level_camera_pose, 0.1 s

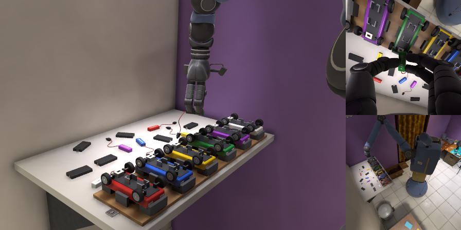R 88 290 934, 0 100 0, -28 0 -96, 11, tips 0 -19 159, 15 14 160, -15 14 160. Base. Camera 1231, 1 31 95, 100 -3 0
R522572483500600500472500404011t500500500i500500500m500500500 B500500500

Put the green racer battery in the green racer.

R522573484500600500472500404000t500506497i500496498m500495498
